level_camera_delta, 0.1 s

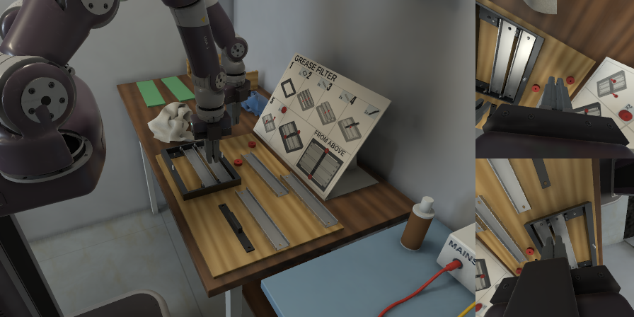R -66 513 762, -1 100 1, -96 0 -29, 6. L -11 496 941, -1 100 1, 75 0 66, 4. Base. Camera 613, 0 56 83, 100 0 0

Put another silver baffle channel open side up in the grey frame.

R533501444499501499502 L536508448499515499503 B500500500
